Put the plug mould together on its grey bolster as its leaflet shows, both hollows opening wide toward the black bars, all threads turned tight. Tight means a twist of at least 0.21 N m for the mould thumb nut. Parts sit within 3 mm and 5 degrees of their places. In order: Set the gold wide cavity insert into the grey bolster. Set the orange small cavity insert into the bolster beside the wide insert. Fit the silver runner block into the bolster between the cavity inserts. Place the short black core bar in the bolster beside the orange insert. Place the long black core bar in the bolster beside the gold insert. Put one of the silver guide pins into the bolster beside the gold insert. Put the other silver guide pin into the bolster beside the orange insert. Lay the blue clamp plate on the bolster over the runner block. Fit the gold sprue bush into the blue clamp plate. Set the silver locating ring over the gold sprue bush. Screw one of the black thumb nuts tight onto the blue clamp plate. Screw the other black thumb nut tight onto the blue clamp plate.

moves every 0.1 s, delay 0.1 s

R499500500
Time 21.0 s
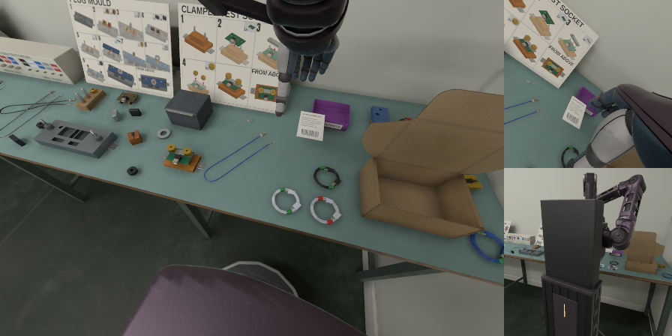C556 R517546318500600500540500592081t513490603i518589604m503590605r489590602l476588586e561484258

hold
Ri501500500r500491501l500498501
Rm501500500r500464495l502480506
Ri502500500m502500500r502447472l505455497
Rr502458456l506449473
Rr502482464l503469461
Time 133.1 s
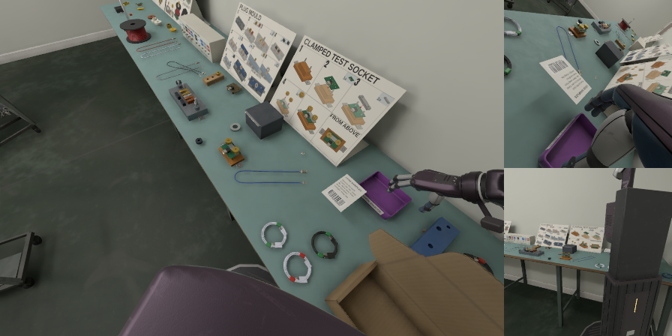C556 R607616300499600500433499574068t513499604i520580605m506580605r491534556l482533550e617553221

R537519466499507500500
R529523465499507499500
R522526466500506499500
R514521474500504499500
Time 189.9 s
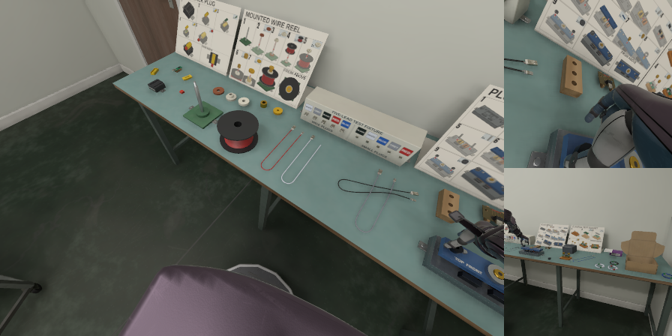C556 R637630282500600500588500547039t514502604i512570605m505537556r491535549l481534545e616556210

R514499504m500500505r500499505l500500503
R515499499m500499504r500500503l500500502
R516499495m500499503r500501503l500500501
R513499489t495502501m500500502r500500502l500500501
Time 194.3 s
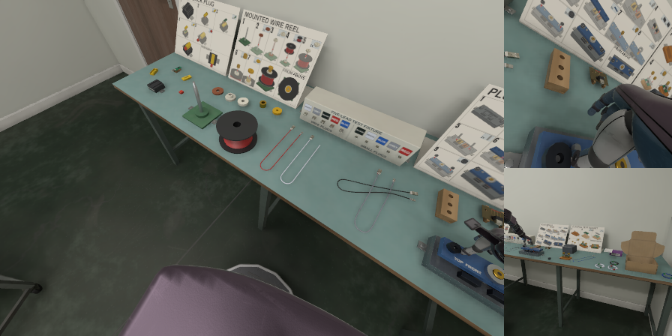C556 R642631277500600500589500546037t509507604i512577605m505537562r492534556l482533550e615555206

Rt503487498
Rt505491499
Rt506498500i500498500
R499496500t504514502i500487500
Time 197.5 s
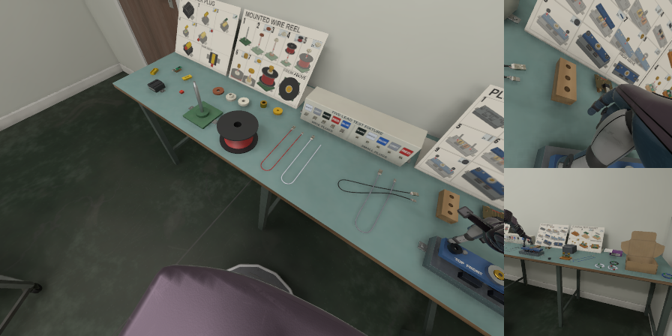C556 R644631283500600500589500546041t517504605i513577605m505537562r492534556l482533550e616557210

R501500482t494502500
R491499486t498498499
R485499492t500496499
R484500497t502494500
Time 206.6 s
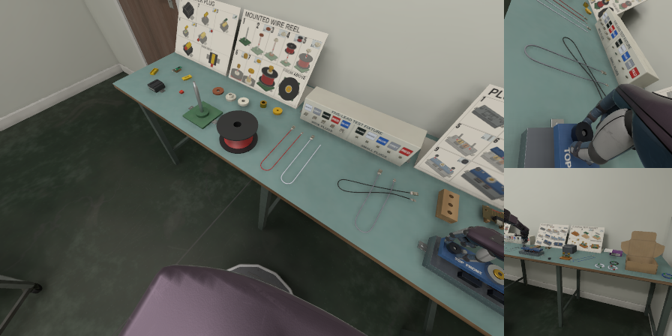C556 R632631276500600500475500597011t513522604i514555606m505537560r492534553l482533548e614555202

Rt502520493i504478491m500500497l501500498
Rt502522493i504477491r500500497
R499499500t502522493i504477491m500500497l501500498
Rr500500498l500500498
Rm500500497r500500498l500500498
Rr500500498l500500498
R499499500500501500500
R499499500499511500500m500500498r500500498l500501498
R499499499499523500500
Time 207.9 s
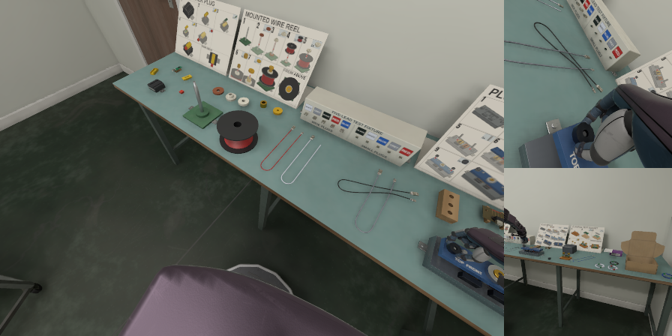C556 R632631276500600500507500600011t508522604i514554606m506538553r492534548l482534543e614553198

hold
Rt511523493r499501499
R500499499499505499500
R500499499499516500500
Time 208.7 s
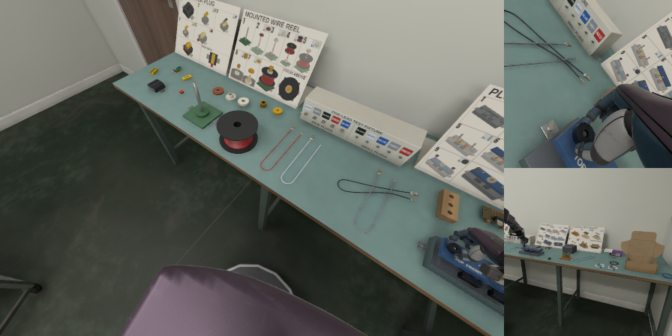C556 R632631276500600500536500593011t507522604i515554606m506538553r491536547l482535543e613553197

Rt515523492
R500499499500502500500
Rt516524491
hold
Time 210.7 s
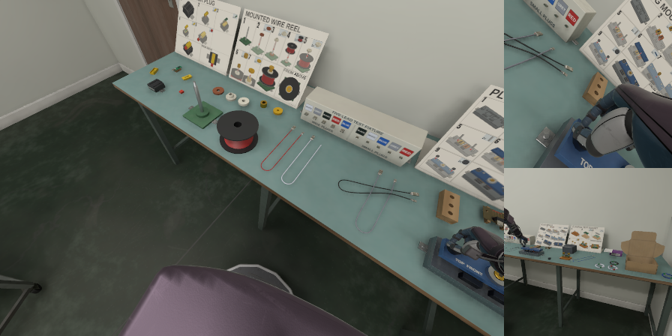C556 R632630276499600500547500588000t523536599i513560605m506537559r491535552l482533548e614553197

R503504494500479499500t484465504
R501501500501489499500t490484499i500499500l500500501
Rt500503500r500500501l500500501
Rt504510500r500500501
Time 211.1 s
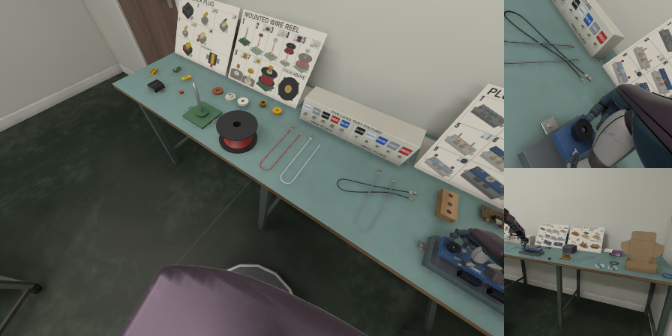C556 R632631276500600500524500597034t508504604i512564605m506537562r491534554l482533549e613553198

Rt504510500l501500501
hold
Rt501504500i500495500r500499501
Rt500504500
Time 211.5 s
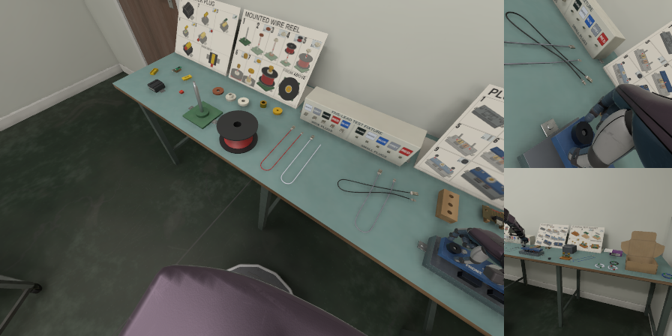C556 R632631276501600500524500597023t512514604i512564605m506537562r491534555l482533550e613553197

Ri500495500
Rt500504500i500495500
Ri500495500
Rt500503500i500495500
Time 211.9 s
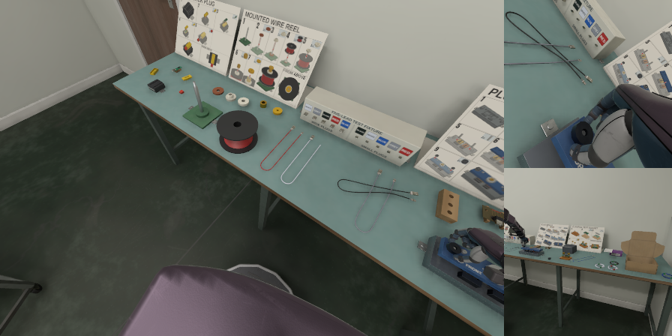C556 R632631276501600500524500597016t512519604i512558605m506537562r492533556l482533550e613553197

Rt500503501i501500500
Rt501503500i501495499
Rt501511497i502486496m500500499r500500498l500500499
Rt502518494i503479493m500500497l500500498
Rr500500497
R499499500t502515496i502483495m500500497l501500498
Rt503517495i503481493m500500497r500500498l501500498
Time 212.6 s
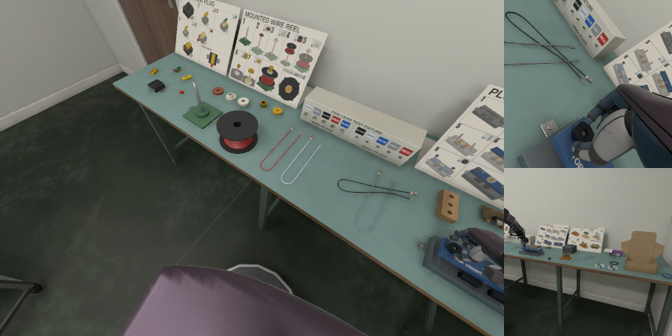C556 R632631276501600500524500597012t512521604i513555605m506537559r492533553l482533548e613553197

Rt502515496i502483494r500500498
R499499500500502500500t503517495i503481493m500500497r500500498l500500498
R499500499500511501500t502511498i501488497r500500498
R499500499499522501500t502513497i502486496m500500498r500500498l500500498
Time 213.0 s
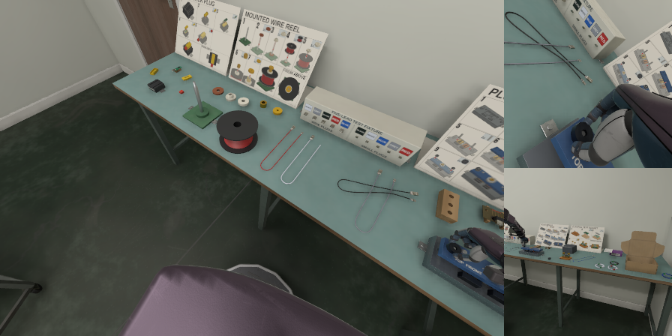C556 R632631276500600500526500596012t512521604i513555605m506537556r492533551l482533546e613553197

R499499499499527500500t504516495i503482494m500500498r500501498
R500499499500521499500t505519495i503479493l500501498
Rt505520494i503478492m500501498r500501499
Rt504521493i503477491r500501499
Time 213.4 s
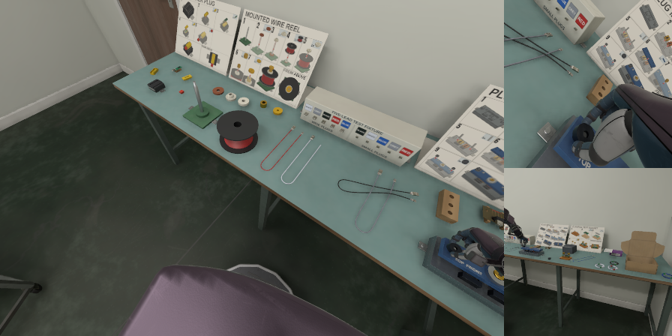C556 R632631276500600500553500585012t512522604i513555606m506537553r492534549l482534543e613553197

Rt504521493l500501499
R499500499r500501499
R499500499500507500500
R499500499500524500500
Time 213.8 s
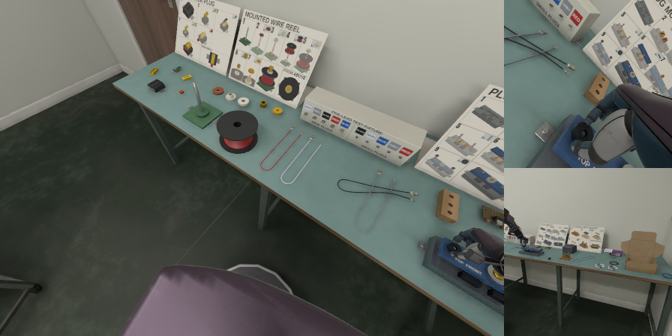C556 R632631276500600500555500584012t513522604i513555606m506538552r492535547l482535542e613553198

R499500499500532500500
R499499500500522500500
hold
Rt508520494r499501500
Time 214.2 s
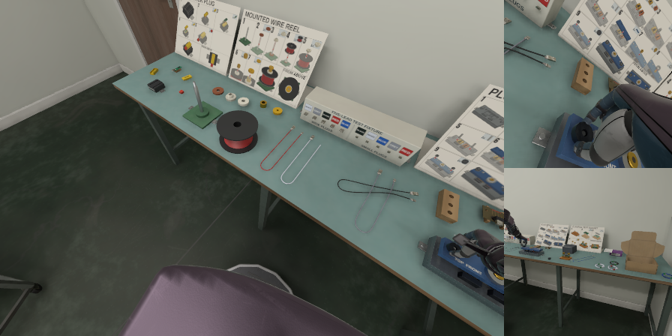C556 R632631275500600500578500562011t509522604i514554606m506538552r492535547l482535542e614555200

hold
R499500499500501499500
R498500499500508500500t509521493i503478491
R498500499500516500500
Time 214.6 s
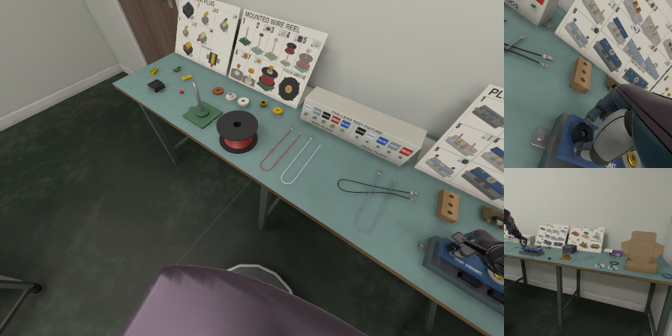C556 R632631275500600501581499559011t509522604i516554606m506538552r491536547l482535542e614555201

R498500500500514500500
Rt510520493i498477490
hold
Rt512520493
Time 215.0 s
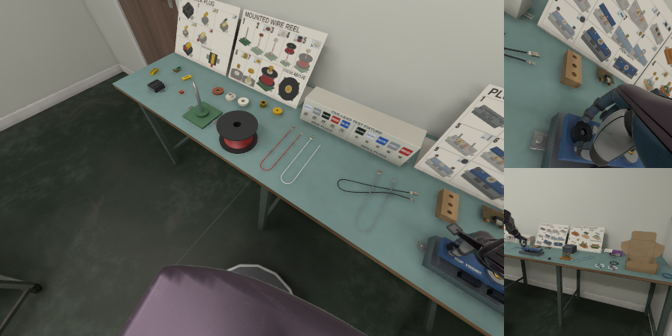C556 R632631276501600501588499548011t509522604i514554605m506538552r491536547l482535542e614556203

Rt513521493i503479492
R498499499t509514497i502487496
Rt501502500i500498500
R498498500t498498500i498501500
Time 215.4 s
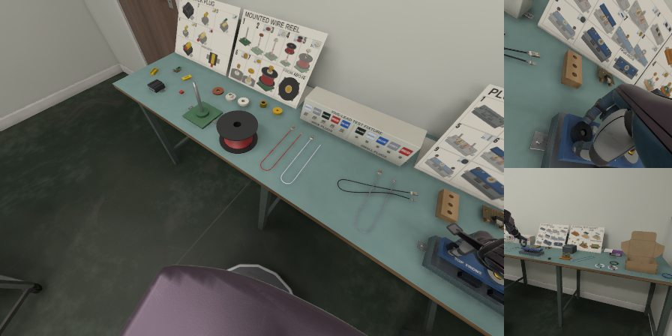C556 R632631276501600501588499548012t510522604i514555606m506538552r491536547l482535542e614556203

Rt499496500i499503500
R499499500t500492500i499507499m500500502r500499501l500500501
Rt502494500i499508499m500499505r500500503l501498502
Rt503497500i499505499r500499505l500499503
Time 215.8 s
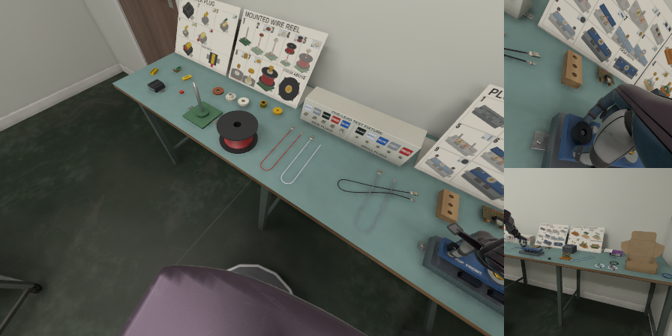C556 R632631275500600500588499548022t509515604i513562605m506538554r491535548l482535543e614556203

R499499501500499500500m499500505r500499503l500499505
R499500500500487500500t502500500i500499500m499500505r501498503l500499504
R500501500499471500500r501499503l501499503
R500501499499462500500m500499503l501499502
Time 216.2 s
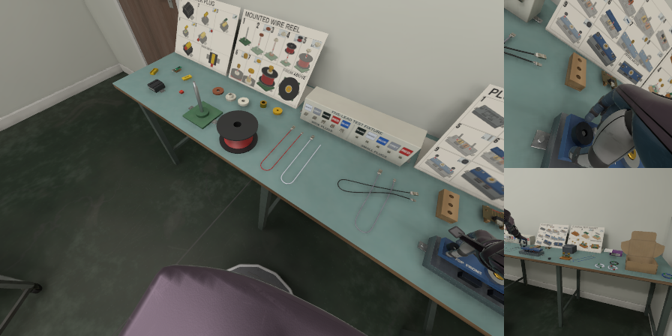C556 R632631275500600500577500564023t512515604i513564605m505537561r492534553l482533548e614555200

R500500499500460500500m500500501r500500502
R499499500500463500500m500500501l500500501
R499499501500467500500
R500499501500470500500
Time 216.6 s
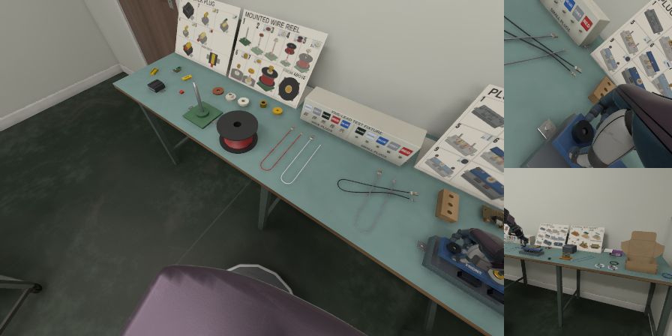C556 R632631275500600499534501594023t512515604i513564605m505537562r492534555l482532550e613553197

R500499500501473500500
R499499501501481500500
R498500501500491500500
hold
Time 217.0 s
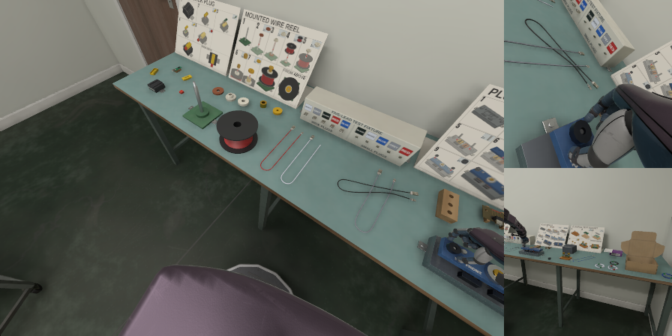C556 R632631276500600500508500600023t512515604i513564605m505537562r492534555l482532550e613554198

hold
hold
Rt500505500i500496500
hold
Ri500496500
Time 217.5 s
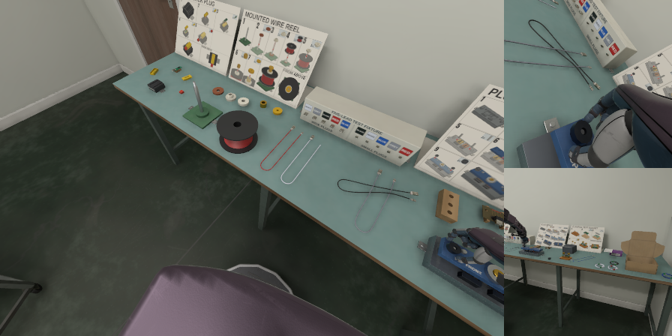C556 R632631276500600500508500600018t512518604i513561605m505537562r492534555l482532550e613554198

Rt500503500i500496500
Rt500503500i499496500
Ri499496500
R499499500t500503500i500495500
Rt501502500i501497499
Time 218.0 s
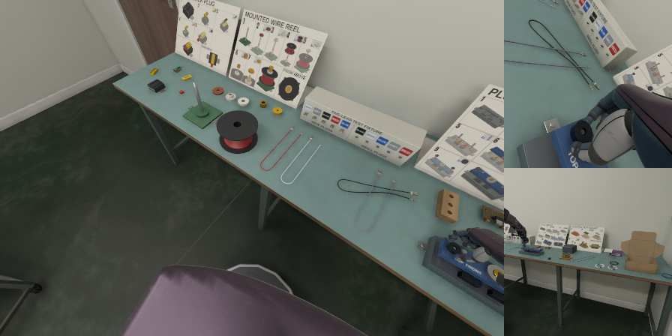C556 R632631275500600500508500600012t513522604i513556605m505537562r492534555l482533550e613554198

Rt501513497i502486496m500500498r500500499l500501499
Rt502523492i504476491m500500497r500500497l501500498
Rt503527489i505472488l501500498
Rm500500497l501500498
Rt503527489i505472487r500500498l500500498
Rm500500497r500500498l500500498
R499499500500504499500r500500498l500500498
R499500500500515500500
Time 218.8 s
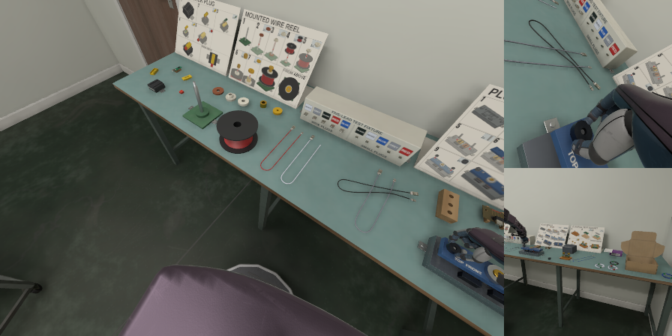C556 R632631275500600500508500600010t512523604i513555605m505537557r492534551l482533546e613554198

R498500500500524500500m500500498r500500498l500501498
R499499500500526500500
R500499500501517500500t508527489i505472488m500500498r499501498
hold
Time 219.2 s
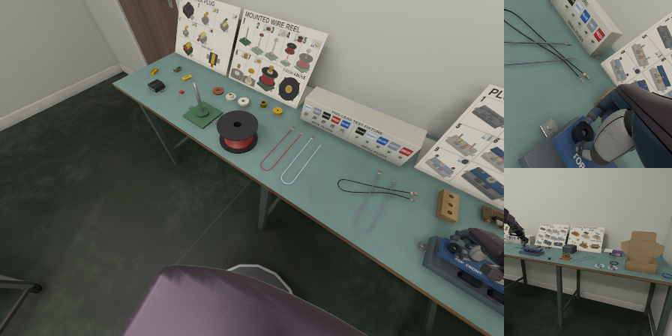C556 R632631275500600500537500593010t507523603i513555605m505537555r492534549l482534544e613553197

R500499499500502500500
Rt512528489m500501499r500501499l500501499
hold
R500499499499509500500
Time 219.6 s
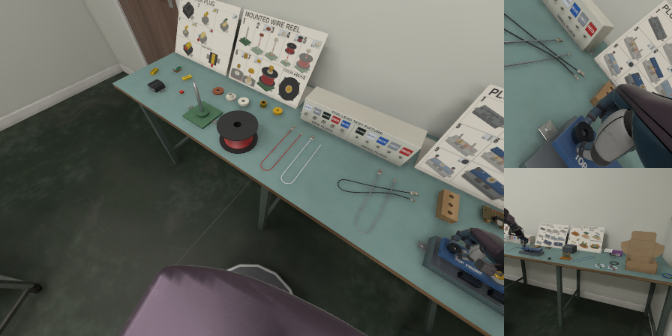C556 R632631275500600500539500592010t507523604i513555605m505537553r492535547l482534543e613553197

R500500499499524500500t513528489r500501499
R500499499500531499500
R501499499500523499500t516528489i504473488
R497499501
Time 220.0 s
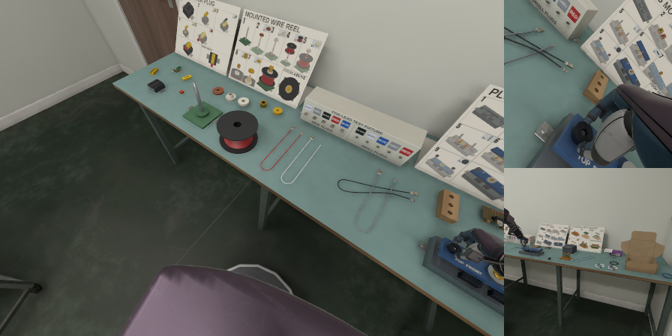C556 R633631275501600500564500576008t508525603i513554605m505538553r492536547l482535543e613554198

hold
hold
Rt510519493i503481493
R496498502t503506499i501494499
Rt500499500i500501500
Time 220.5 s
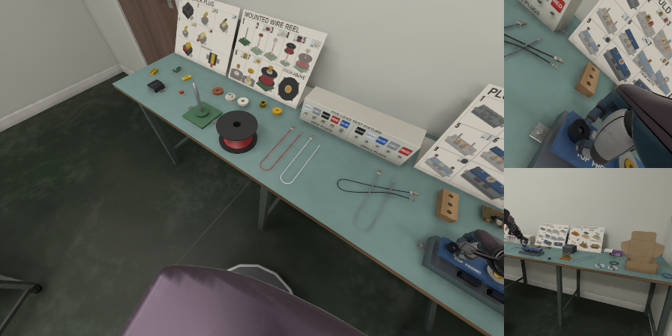C556 R633631275501600500567500574009t508525604i513554605m505538553r492536547l482535543e613554199

R496498502t501497500i500503500
Rt502494500i500504500
Rt504491500i500508499m500499504r500498502l501498502
Rt505491501i500507500m500500505r500498505l500498505
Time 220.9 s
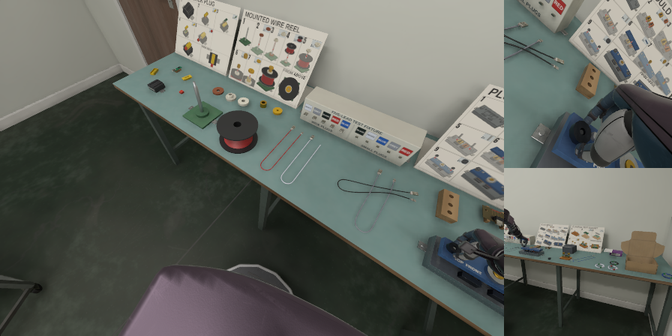C556 R632630275500600500567500574016t508519604i513559605m505538553r492536547l482535543e613554199

Rt504496501i500504500m500500505r500499504l500499503
R499498500t502498500i500502500m500500505r500500503l500500502
R499493500m500499504r500501503l500500501
R498486500
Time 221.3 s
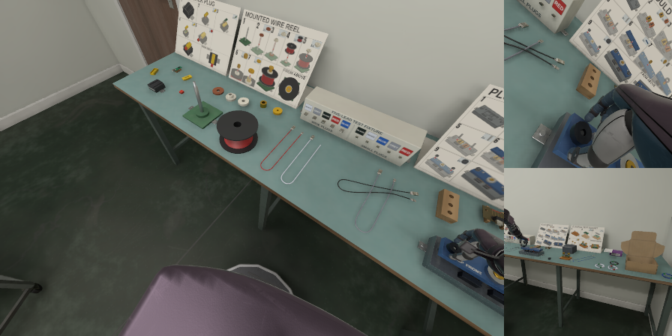C556 R632630275500600500567500574025t513513604i513565605m505537560r492534552l482533547e613554198

R498479498500499500500m500500502r500500503l500500501
R495478494500496500500t500501500l501500501
R491484488500492500500l501500501
R487494482500489500500l500500501
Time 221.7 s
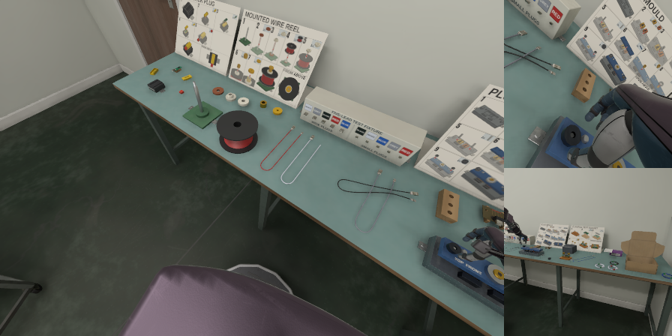C556 R631622274500600500565500576025t513513604i513565605m505537562r492534555l482533548e612550193

R484504476500486500500l500500502
R483510474500485500500
R483511475500486500500
R486509481500488500500
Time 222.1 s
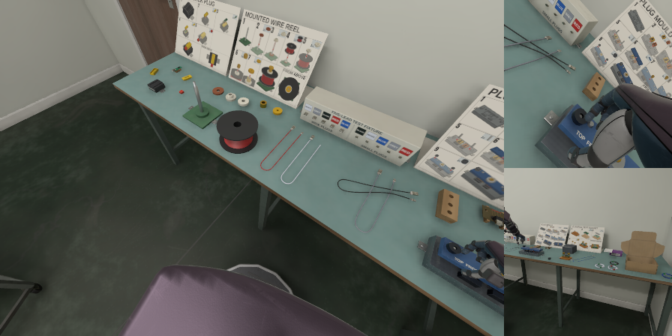C556 R625624264501600500549500587025t513514604i513565605m505537563r492534555l482533550e608545186

R490506487500491500500
R494504493
R497502497500498501500
hold
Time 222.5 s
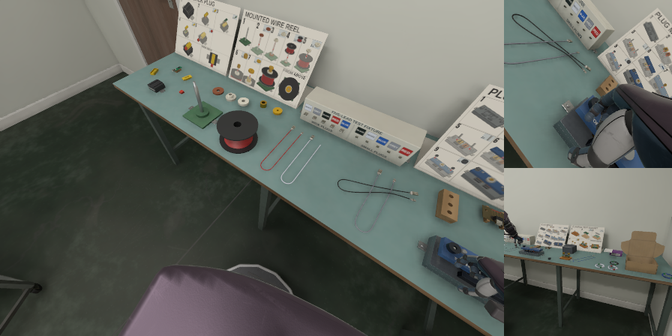C556 R621627259501600500539499592025t513514604i513565605m505537563r492534555l482533550e607543184

hold
hold
hold
hold
B499496500
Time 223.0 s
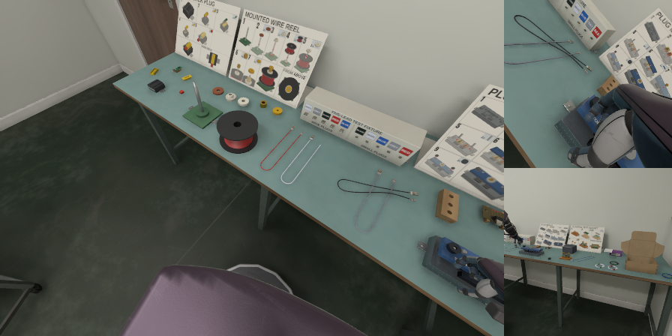C556 R622627259500600500539500592025t513514604i513565605m505537563r492534555l482533550e607543184

B497488500
B495479501
B493471501
B492464501
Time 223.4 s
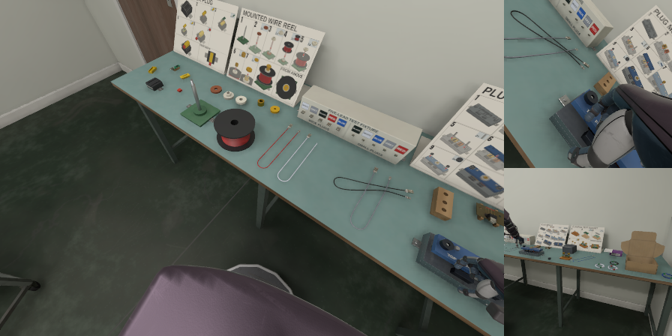C556 R622626258500600500539500592025t513514604i513565605m505537563r492534555l482533550e608543183

B490458501
B489452501
B487448501
B486444502
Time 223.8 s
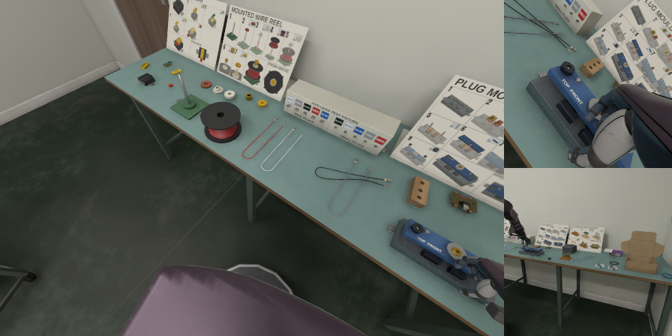C556 R622627259500600500539500592025t513514604i513565605m505537563r492534555l482533550e607543183

B486442502
B486441502
B487442501
B487443501
